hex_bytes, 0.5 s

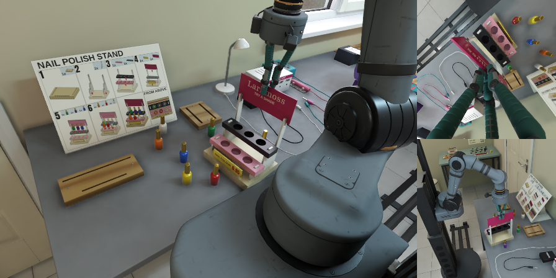R 188 333 629, 0 100 0, -74 0 -68, 8. Base. Camera 582, 5 64 77, 100 -8 0

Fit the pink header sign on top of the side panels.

80680A8A1800800800FF1800800800
